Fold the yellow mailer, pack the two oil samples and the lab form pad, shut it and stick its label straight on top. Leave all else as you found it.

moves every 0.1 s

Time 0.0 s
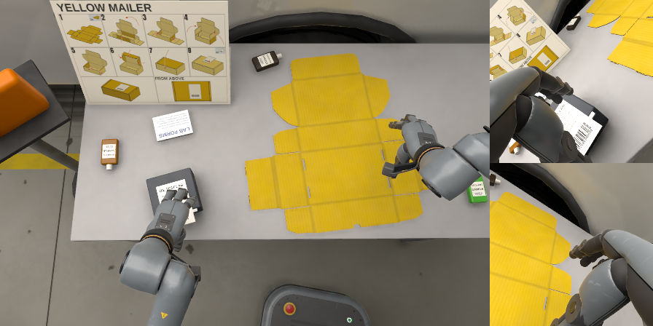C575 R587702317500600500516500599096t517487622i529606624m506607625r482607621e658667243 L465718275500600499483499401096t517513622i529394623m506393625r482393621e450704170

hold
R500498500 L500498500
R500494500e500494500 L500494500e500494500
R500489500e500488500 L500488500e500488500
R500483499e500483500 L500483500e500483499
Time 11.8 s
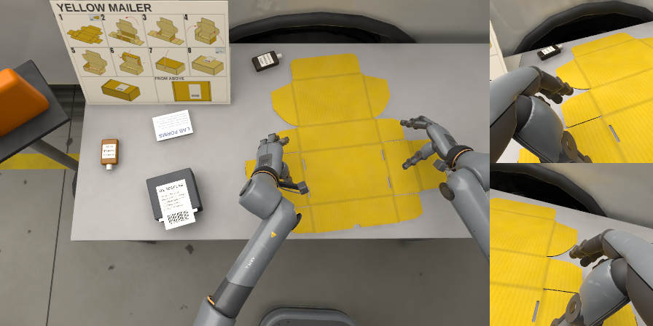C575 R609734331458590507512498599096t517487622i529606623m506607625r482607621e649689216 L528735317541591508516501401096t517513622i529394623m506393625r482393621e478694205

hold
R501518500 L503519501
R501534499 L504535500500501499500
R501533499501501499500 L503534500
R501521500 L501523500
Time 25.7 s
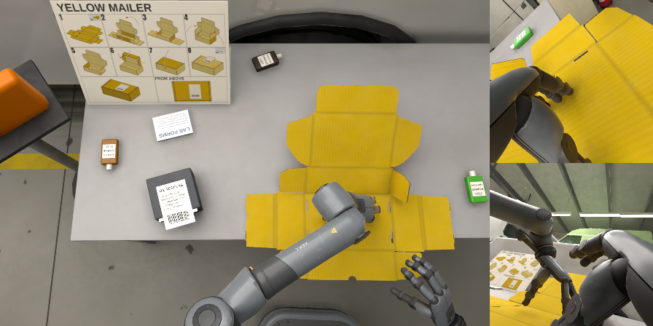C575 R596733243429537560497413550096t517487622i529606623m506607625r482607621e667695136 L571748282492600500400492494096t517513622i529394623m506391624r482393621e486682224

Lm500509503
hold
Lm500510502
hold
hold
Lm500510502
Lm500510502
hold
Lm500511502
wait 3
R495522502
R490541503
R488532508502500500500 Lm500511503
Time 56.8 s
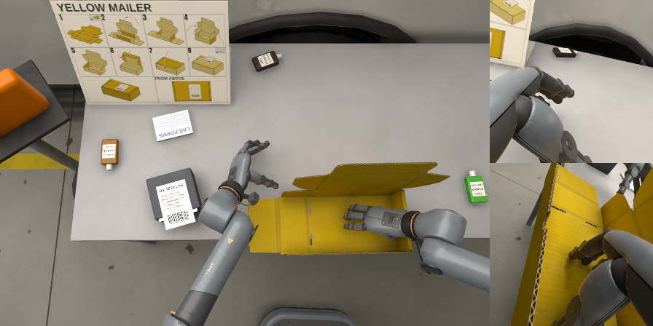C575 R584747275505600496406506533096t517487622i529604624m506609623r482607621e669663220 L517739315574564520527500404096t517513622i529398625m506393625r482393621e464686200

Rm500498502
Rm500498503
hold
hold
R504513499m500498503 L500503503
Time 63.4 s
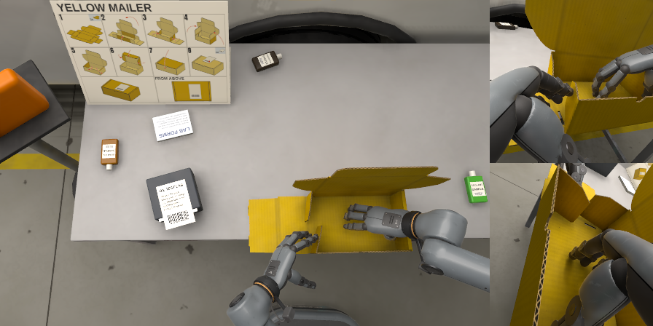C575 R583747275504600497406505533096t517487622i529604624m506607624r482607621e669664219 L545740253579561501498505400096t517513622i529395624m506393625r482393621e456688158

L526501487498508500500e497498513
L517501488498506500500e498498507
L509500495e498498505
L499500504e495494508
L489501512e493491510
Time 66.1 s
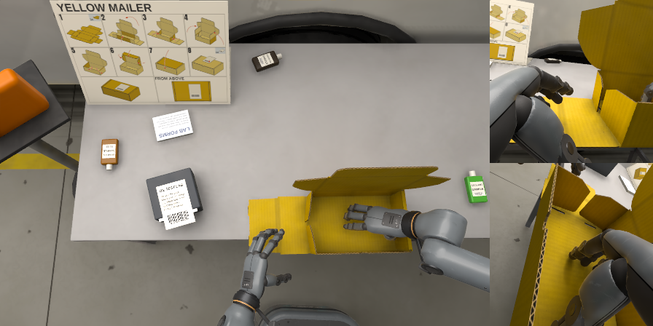C575 R583747275504600497406505533096t517487622i529604624m506607624r482607621e669664219 L524744257569560541525532409096t517513622i529394623m506393625r482393621e475698135

L471512509512489505500
L471512508512489505500
L471513507512489505500
L472513507512489505500
Rm500497503 L474512509511489505500
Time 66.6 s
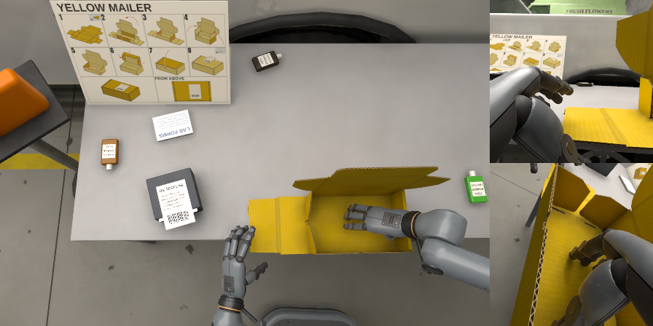C575 R583747275504600497406505533096t517487622i529604624m506607624r482607621e669664219 L510749261554554564537553424096t517513622i529393623m506393625r482393621e493705132

L482508515506493503500
L491504521
L495501524
L496500523
L498497515499500499500
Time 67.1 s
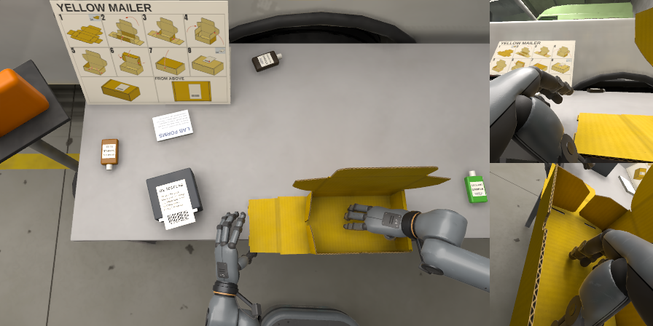C575 R583747275504600497406505533096t517487622i529604624m506607625r482607621e669664219 L504750272549552570540558429096t517513622i529393623m506393625r482393621e496709140

L500493507498500498500
L501482505495502496500
L503473507492504494500
L509472509490506491500
L514478509489508488500
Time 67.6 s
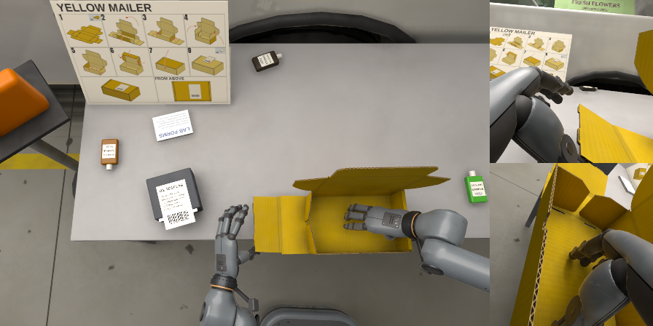C575 R583747275504600497406505533096t517487622i529604624m506607625r482607621e669664219 L507738274560554560541544420096t517513621i529393623m506393625r482393621e486706140

Rm500497501 L517484510489509487500
L518488511489509487500
L520491513489509487500
L521492516488508487500t501499500
L523492522488505487500t501498500
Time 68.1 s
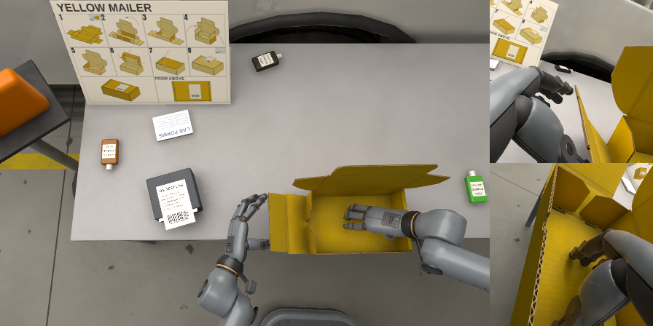C575 R583747275504600497406505533096t517487622i529604624m506607624r482607621e669664219 L518732279580547538534516407096t516513621i529393623m506393625r482393621e466697153

L525491527488503488500
L526490528488501489500t502496501
L525489526489499489500t502496501
L524492521490498490500t503496501
L524495517492499492500
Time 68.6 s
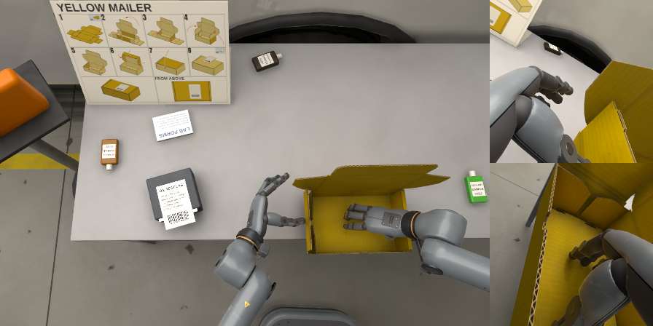C575 R583747275504600497406505533096t517487622i529604624m506607624r482607621e669664219 L532726290589536529534489407096t518509622i529393623m506393625r482393621e466699170

Rm500498503 L525499515495499492500
L526504514498499493500
L526510511499500496500
L526515509500501498500
L522522507500501500500t500498501
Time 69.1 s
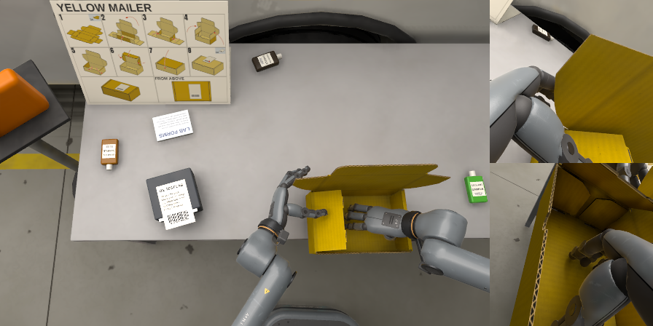C575 R583747275504600497406505533096t517487622i529604624m506607625r482607621e669664219 L546729295592528526532484407096t519509622i529393623m506393625r482393621e476705176

L516525505499500502500
L508519502
Lt497498500
hold
Lt496499500
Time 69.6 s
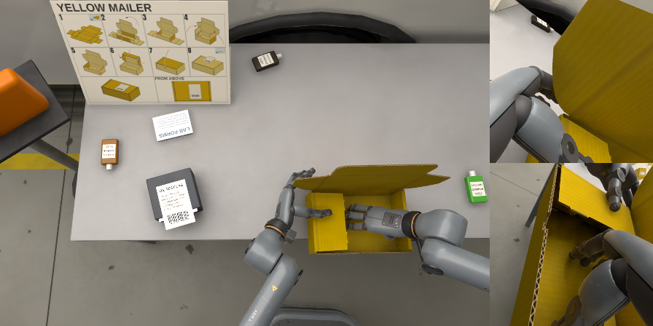C575 R583747275504600497406505533096t517487622i529604624m506607625r482607621e669664219 L549735295592530526532483407096t520508622i529393623m506393625r482393621e480707178

L500503503
Rm500497501
Lt497499500
hold
hold
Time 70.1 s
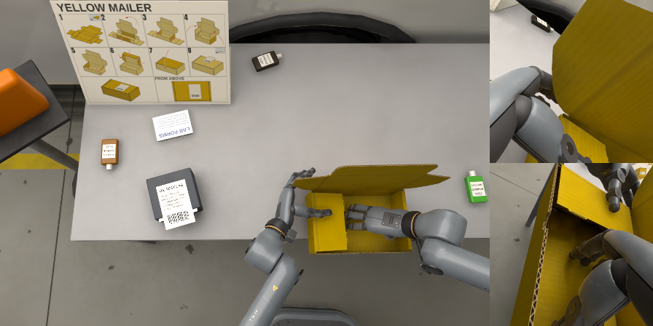C575 R583747275504600497406505533096t517487622i529604624m506607624r482607621e669664219 L549735295592530526532483407096t518508622i529393623m506393625r482393621e481707178

L499502502t497499500
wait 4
Rm500497503
hold
hold
Lt498499500
hold
hold
hold
Rm500497502
hold
hold
R503492499
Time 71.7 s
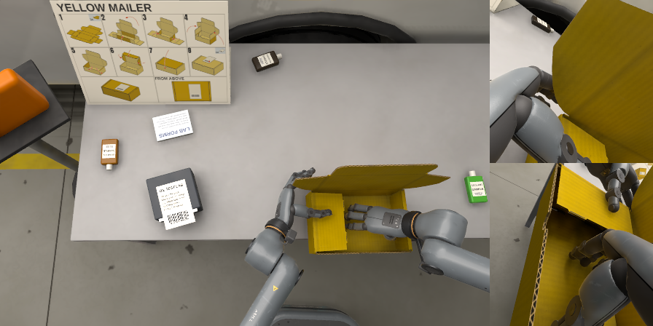C575 R583747275504600497406505533096t517487622i529604624m506607625r482607621e669664219 L549735295592530527532483407096t517508622i529393623m506393625r482393621e481707177

R502470499496502495500 Lt499499500
R498452501498502497500m500499500
R498450498m500502498
R494465499
R489483502
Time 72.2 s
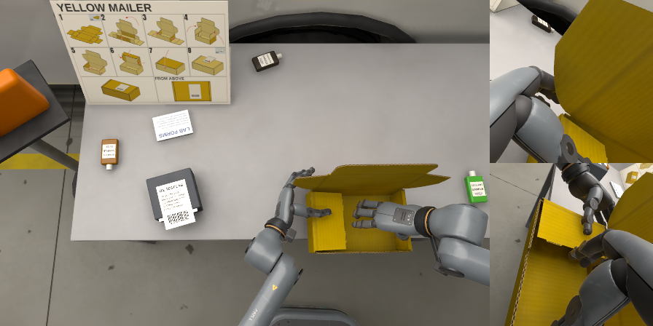C575 R583727274508599494407510535096t517487622i529604624m506606625r482607621e672654220 L549735296592530526532483407096t518508622i529393623m506393625r482393621e481707177

R481494503e488498511
R478498504e485501512
R483506501500501500500e488506508
R491515499500502501500e493509503 L498499500501500501500
R494523497500504502500 L487493498501501502500
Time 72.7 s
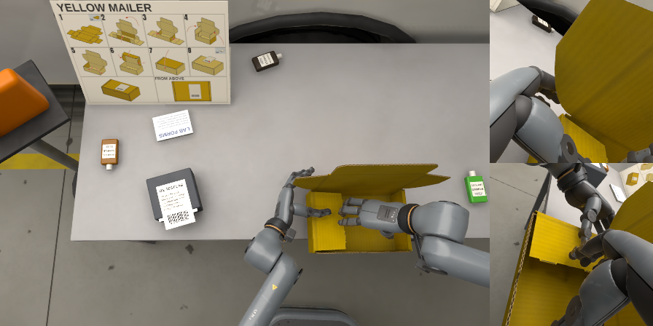C575 R574728275508599493407510536096t517487622i529604624m506607625r482607621e667656224 L548735296592530527532484407096t518508622i529393623m506393625r482393621e481707177

R495526497501506502500 L475487494502502504500e468481498
R497519497 L465488489503504508500t500503500e457471497
L463494485503506510500t500504500e456466496
Ri500502499 L477501487502505508500t501504500e471475498
L494508490502504505500t500503500e487488499
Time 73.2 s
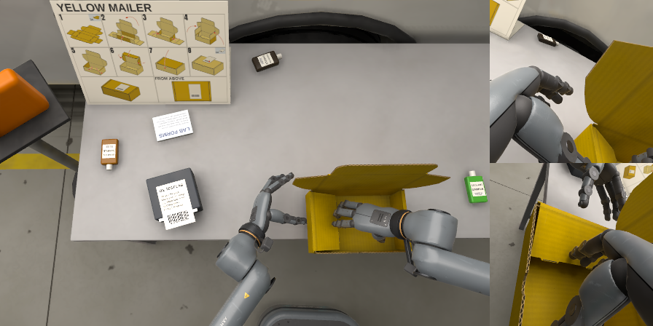C575 R573735274506600493409508541096t517487622i529604624m506607624r482607621e666660223 L533732290588541522528491404096t516511622i529393623m506393625r482393621e462694175

Ri500503499 L505518484502507506500e493493499
R499503500500501500500 L511526476503510510500t500501500e493493497
R493511498500504500500 L515520473503510509500e497497495
R487519496500506501500i500502499 L517510477503508507500e500501493
R486523496500505501500 L512503487
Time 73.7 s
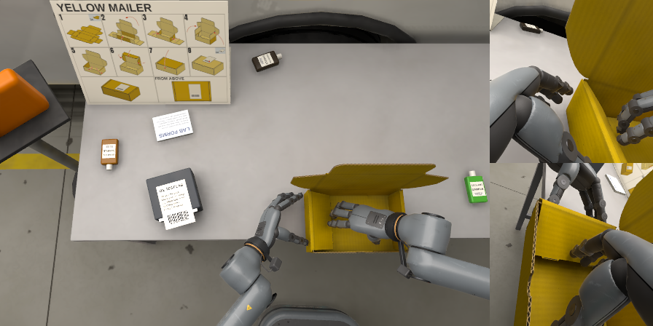C575 R570739273504600493411507546096t517487622i529607623m506607624r482607621e664664223 L538741278584553511514499401096t516513622i529393623m506393625r482393621e460692173

R487522498 L506501495
R487513499 L503501499499501500500
R487504499 L504500500i500501500
R487499499500500501500 L505500500500501499500
R486499498500500502500i501508497 L506499499t501500500i500502501
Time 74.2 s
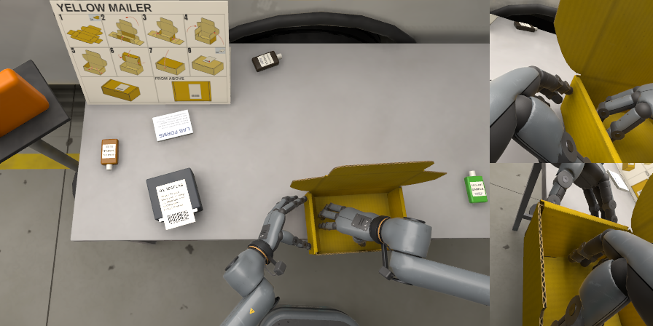C575 R564745273503600493413506548096t517487622i528598626m506607624r482607621e659670224 L540741277584553510512500401096t516513622i529393623m506393625r482393621e460692173

R484500497500499502500i501513495 L507499499500501499500t502500500
R483501497i502518494 L508499500
R488506496i502522492 L508499500i500503501
R494510496499498499500i502523491m500502500 Lt503500500
R499510498i502521491 L504500501501500500500t504500500
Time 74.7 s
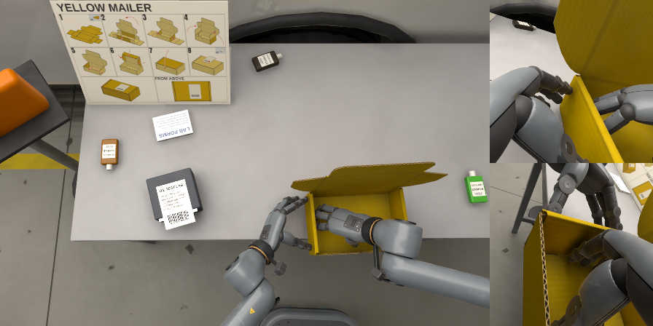C575 R560747272502600493413505548096t517487622i528600625m506606624r482607621e656672224 L541741276585553509511499401096t515513621i529392623m506393625r482393621e460692173

R500508498499499499500i502520491m500501500 L499500501501499501500i500504501
R500508498i502520491 L493498500500499506500t505500500
Ri502519491 L489495499498498512500
Ri502517492 L491490499497498516500t504499500
Rm500493503 L495485499497499517500t502498501i500498500
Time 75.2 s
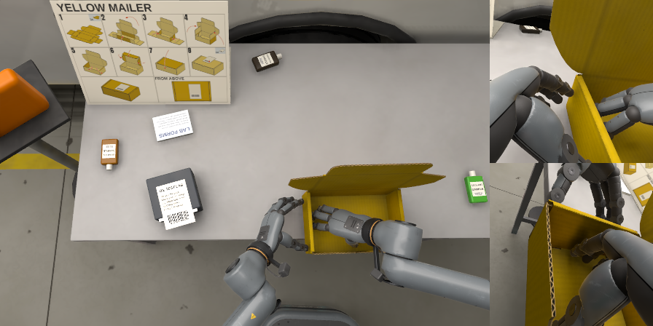C575 R560748272502600494412504548096t517487622i529610622m506614622r482607621e657673224 L537739276575565510513500401096t519513621i529396624m506393625r482393621e460692171

Rm500490503 L498483500497499518500t502497501
Ri501509495m500488504 L501482501496500518500t501496501
Ri501506497m500487504 L503482501496500518500t501496501
Ri500504498m500487504 L504483501496500519500t501497501
Ri500503499m500487503 L507485502497500519500t501500500
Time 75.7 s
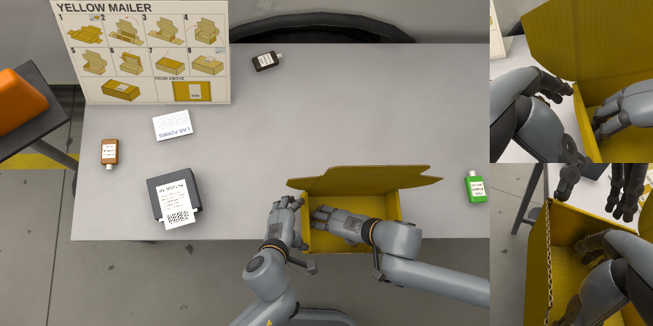C575 R559747272501600495412504548096t517487622i530614620m506610624r482607621e657673224 L536731275549587505513498401096t519508623i529394624m506393625r482393621e458689178

Ri500501500 L511489503497501518500t499503500i500499500e506497533
Ri500499500m500490502 L517494503497501518500t498505499
Ri500498501m500491502 L519497504497499517500
Ri500497501m500492502 L513498503498499510500
Ri500497502
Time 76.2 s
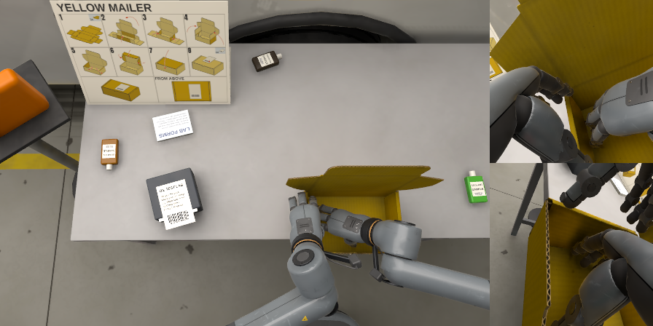C575 R559747272501600495412503547096t517487622i530612621m506606625r482607621e656673224 L543727276521598501514498401096t517513622i529395624m506393625r482393621e465690195

Ri500496502m500493502
Ri500496502
hold
Rm500494501
hold
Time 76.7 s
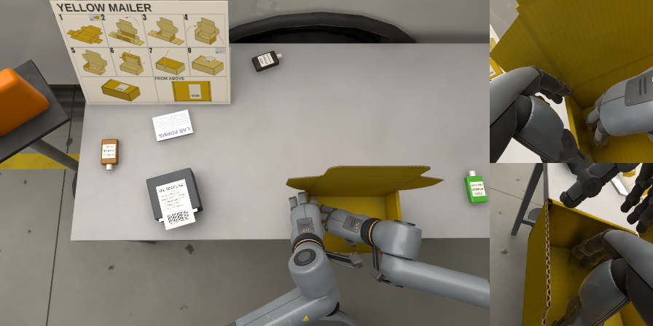C575 R559747272501600495412503547096t517487622i529607623m506605625r482607621e656673224 L543727276521598501514498401096t517513622i529395624m506393625r482393621e465690195

Rm500495501 L501500500
hold
hold
Rm500495502
Rm500496502
hold
hold
hold
Rm500496501
hold
hold
hold
Rm500497501
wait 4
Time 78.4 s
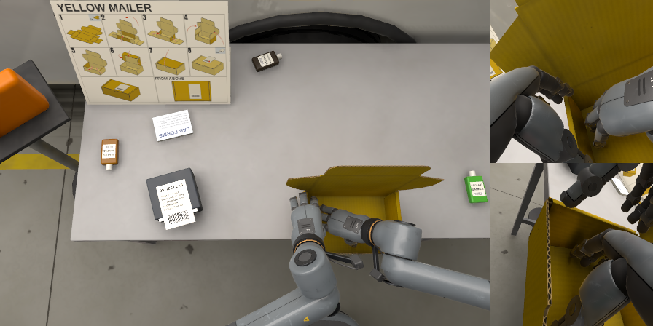C575 R559747272501600495412503547096t517487622i529607623m506607624r482607621e657673224 L543727276521598501514498401096t517513622i529395624m506393625r482393621e465691195

R500507499 L496502502500501501500
R498507499m500497502 L493504504500502501500
R497507499 L492505505499502500500
R496507498m500500501 L492506504
Rm500502501 L494508502499501500500
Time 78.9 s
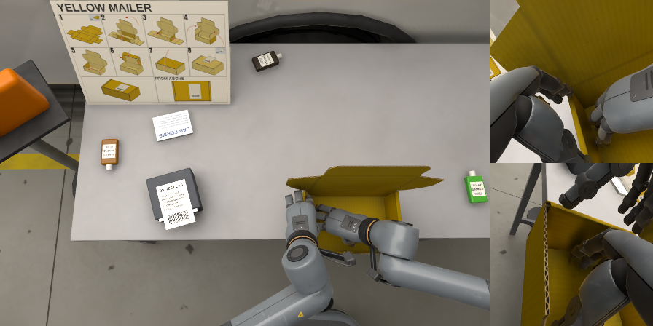C575 R558747273501600495413504548096t517487622i529607623m506602625r482607621e655673224 L540729277520598500512497401096t517513622i529395624m506393625r482393621e464689194

R499508497497499497500m500504500 L496511499498501501500
Rm500505500 L497513497498500501500
Rm500506500 L497516497497500501500
R499508498m500506500 L497520497496500501500
Rm500505500 L496523496495499502500t499500500i500502501
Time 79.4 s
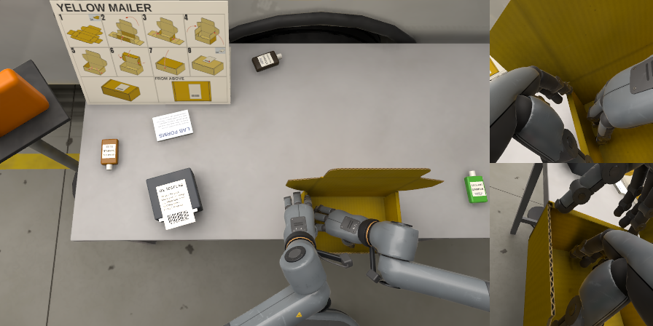C575 R558747272502600495413504548096t517487622i529607623m506605625r482607621e655673224 L539732276520598499510497401096t518513622i529392623m506393625r482393621e464690193

Rm500505500 L496524496495499502500
Rm500505500
Rm500505500 Lt498501500i500505502
hold
Rm500506500 Lt497502499i499506502
Li499507502
Li499508503
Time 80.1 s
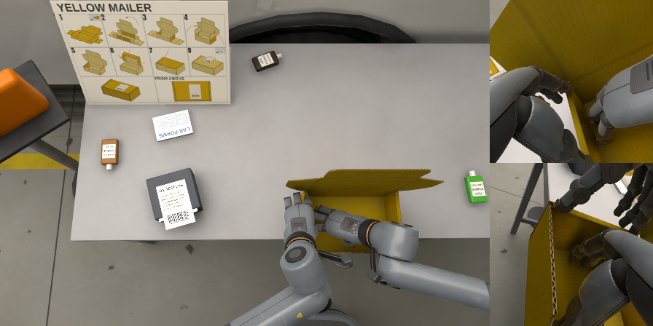C575 R558747272502600495413504548096t517487622i529607623m506607625r482607621e655673224 L539732276519598499510497401096t518513622i529390622m506393625r482393621e464690193

Lt496501499
Li499509503
Rm500506500 Li499509503
Li499510504
Lt496500500i499511504
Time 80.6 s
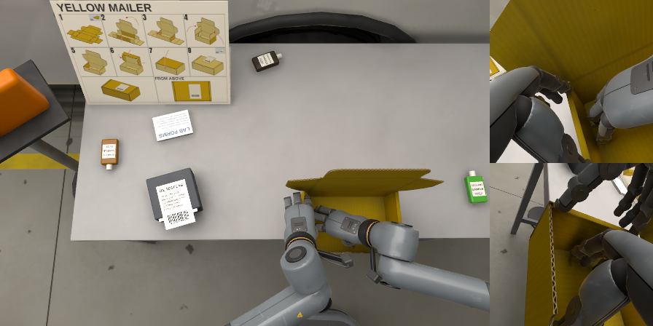C575 R558747272502600495412504548096t517487622i529607623m506607625r482607621e655673224 L540732276519598499511497401096t518514621i529391622m506393625r482393621e464690193

hold
Lt496499500i499511504
Li499511504
Li499512504
Lt496498500
Lt496497500i499512504
Lt496496501i499513504
Rm500506499 Lt496495501
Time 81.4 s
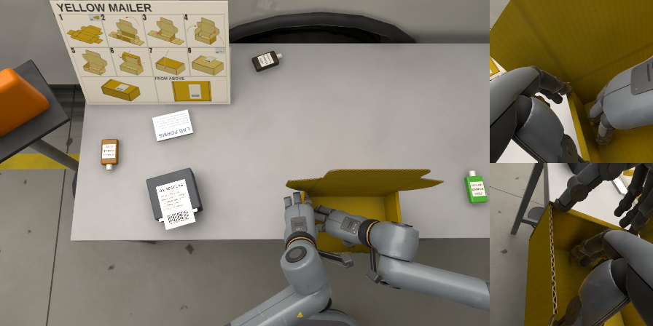C575 R558747272502600495412504548096t517487622i529607623m506607625r482607621e655673224 L540732276519598499511497401096t517515621i529392623m506393625r482393621e464690193

Lt496494502
Lt496493502i499514504
Lt496493502
Lt496492502i498515505
Li498516505
Li498517505
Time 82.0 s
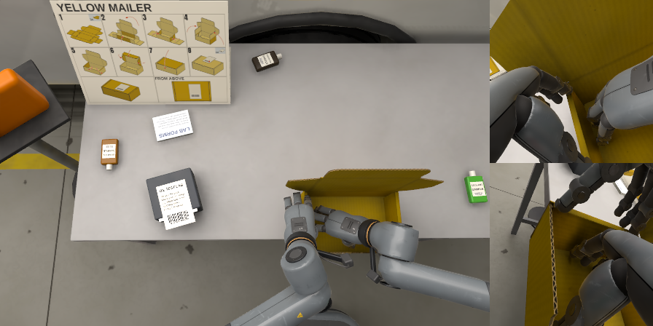C575 R558747272502600495412504548096t517487622i529607623m506608624r482607621e655673224 L540732276519598499511497401096t517514622i529392623m506393625r482393621e464690193

Lt496492502
Rm500504500 Lt496491502
Li498517505
hold
Lt496490502
hold
Lt496489503i498518505
Lt496488503
Rm500503500
